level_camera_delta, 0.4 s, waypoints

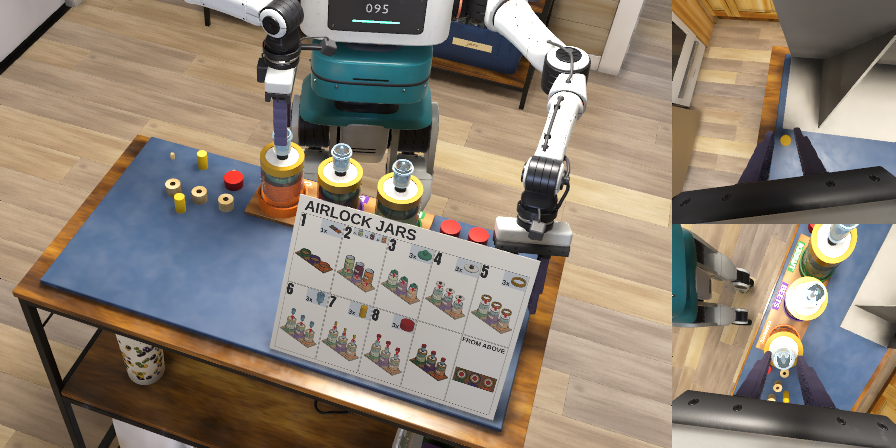R -63 1093 1277, 0 100 0, -8 0 -100, 46. L 386 1227 963, -3 94 -34, -100 0 8, 37. Base. Camera 1318, 3 73 68, 100 -4 0

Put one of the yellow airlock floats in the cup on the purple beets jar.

R500495500500500500500 L500500500 B500500500
